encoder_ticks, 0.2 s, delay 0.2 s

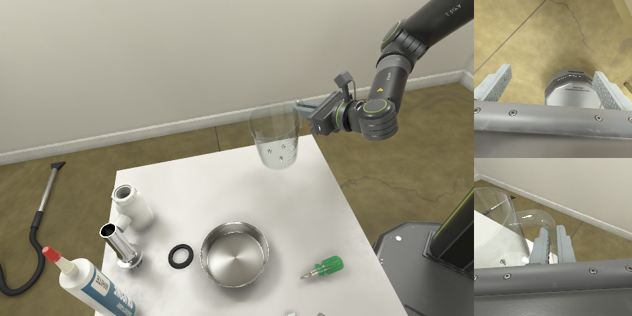R joints -28 30 119 -40 -109 93, 175 -567 172, -22 -92 -34, -98 19 11, 9. L joints 44 8 53 10 -96 5, 641 234 108, 0 0 -100, 0 -100 0, 110. Torso joints 840. Camera 734 -317 640, -52 -45 -73, -57 81 -9
1724,2395,3406,1593,810,3104,9,2549,2144,2650,2162,956,2108,110,840

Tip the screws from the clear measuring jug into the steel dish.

1709,2488,3440,1647,855,2958,0,2550,2144,2649,2163,957,2107,110,840
